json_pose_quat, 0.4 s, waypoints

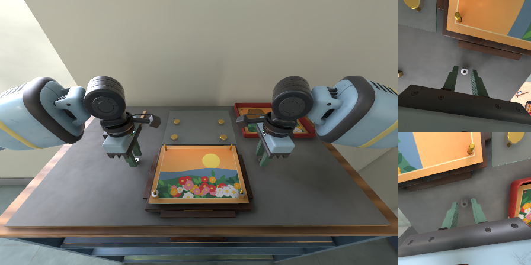R 482 -194 39, 0 -2 -100, 100 1 0, 30. L 481 196 39, -1 2 -100, -100 1 1, 30. Base. Head 0 44. Camera 219 0 402, 72 0 -69, 0 -100 0
{"right": {"position": [0.482, -0.194, 0.039], "rotation": [0.007, 0.702, 0.712, -0.006], "gripper": 0.030}, "left": {"position": [0.481, 0.196, 0.039], "rotation": [0.004, -0.703, 0.711, 0.010], "gripper": 0.030}, "base": [0.000, 0.000, 0.000], "head": [-0.001, 0.768]}

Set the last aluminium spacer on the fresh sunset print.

{"right": {"position": [0.482, -0.194, 0.026]}, "left": {"position": [0.481, 0.196, 0.027]}, "head": [-0.003, 0.768]}
